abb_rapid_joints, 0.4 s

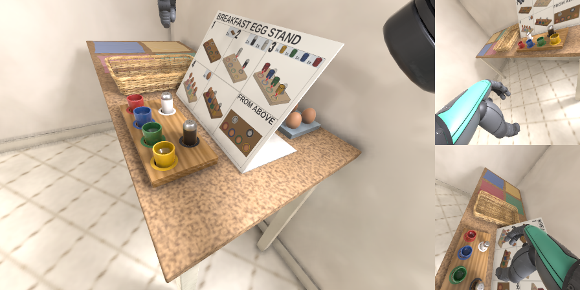R joints 141 19 -83 70 79 -96 56, 647 -57 1066, 0 0 -100, 99 -13 0, 60, tips 15 9 125, 24 84 125, 6 84 125, -10 41 66, -22 39 59. L joints 137 104 -69 124 110 -93 7, 393 368 988, 1 -1 -100, -94 34 -1, 62, tips 15 -8 124, 24 -85 126, 6 -85 125, -10 -41 66, -22 -39 59. Torso joints 80. Base. Head -18 20. Camera 252 -29 1103, 70 -29 -65, -29 -95 11
T_ROB_R: MoveAbsJ [141.1,19.5,-82.5,70.0,78.9,-95.9,55.7], vmax, fine, tool0;
T_ROB_R: g_MoveTo 59.9;
T_ROB_R: Set_thumb [14.6,9.2,124.5];
T_ROB_R: Set_index [23.8,84.2,125.5];
T_ROB_R: Set_middle [6.4,84.1,125.2];
T_ROB_R: Set_ring [-10.0,40.7,65.9];
T_ROB_R: Set_little [-21.7,39.2,59.1];
T_ROB_L: MoveAbsJ [136.7,103.8,-68.8,124.3,109.7,-92.7,6.7], vmax, fine, tool0;
T_ROB_L: g_MoveTo 62.4;
T_ROB_L: Set_thumb [15.0,-7.9,124.5];
T_ROB_L: Set_index [24.1,-85.5,125.5];
T_ROB_L: Set_middle [6.3,-85.2,125.1];
T_ROB_L: Set_ring [-10.2,-40.6,66.1];
T_ROB_L: Set_little [-21.7,-38.8,59.3];
Set_torso [80.2];
Set_base [0.0,0.0,0.0];
Set_head [-18.0,20.1];

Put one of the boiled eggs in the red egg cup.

T_ROB_R: MoveAbsJ [143.8,31.4,-77.0,75.9,83.6,-99.9,43.8], vmax, fine, tool0;
T_ROB_R: g_MoveTo 60.2;
T_ROB_R: Set_thumb [14.8,9.3,124.5];
T_ROB_R: Set_index [23.7,83.6,125.5];
T_ROB_R: Set_middle [6.3,83.4,125.3];
T_ROB_R: Set_ring [-10.0,40.6,66.1];
T_ROB_R: Set_little [-21.2,39.1,58.6];
T_ROB_L: MoveAbsJ [136.5,103.8,-69.0,124.3,109.5,-92.5,6.6], vmax, fine, tool0;
T_ROB_L: g_MoveTo 62.3;
T_ROB_L: Set_thumb [15.0,-7.8,124.4];
T_ROB_L: Set_index [24.0,-85.0,125.5];
T_ROB_L: Set_middle [6.3,-85.3,125.2];
T_ROB_L: Set_ring [-10.3,-40.8,65.8];
T_ROB_L: Set_little [-21.4,-38.7,59.3];
Set_base [-0.1,0.1,0.0];
